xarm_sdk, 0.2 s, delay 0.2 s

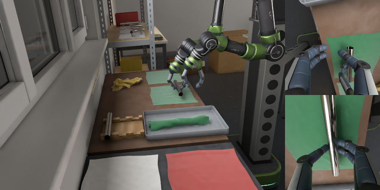R 430 105 842, 0 0 -100, -100 4 0, 20, tips 0 -17 145, 12 19 147, -12 20 146. L 371 228 895, 0 0 -100, 97 -26 0, 26, tips 0 22 145, 12 -21 146, -12 -21 146. Base. Camera 677 1422 1370, -3 -92 -39, -100 6 -7
right.set_servo_cartesian([429.8, 105.3, 841.9, 179.9, -0.2, -92.4])
right.set_gripper_position(133)
right.move_thumb(0.0, -17.3, 144.8)
right.move_index(11.5, 19.5, 146.6)
right.move_middle(-11.5, 19.5, 146.1)
left.set_servo_cartesian([370.8, 227.8, 895.4, 180.0, 0.1, 74.8])
left.set_gripper_position(178)
left.move_thumb(0.0, 22.5, 145.0)
left.move_index(11.5, -21.0, 146.3)
left.move_middle(-11.5, -21.1, 146.4)
base.move(0.0, 0.0, 0.0)

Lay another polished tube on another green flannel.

right.set_servo_cartesian([422.8, 106.8, 824.9, 179.8, -0.2, -92.4])
right.set_gripper_position(32)
right.move_thumb(0.0, -4.1, 139.8)
right.move_index(11.5, 7.7, 142.6)
right.move_middle(-11.5, 6.9, 141.4)
left.set_servo_cartesian([370.8, 227.7, 895.6, 180.0, 0.1, 74.8])
left.set_gripper_position(180)
left.move_thumb(0.0, 22.7, 145.1)
left.move_index(11.5, -22.0, 146.8)
left.move_middle(-11.5, -21.4, 146.5)
base.move(0.0, 0.2, 0.0)
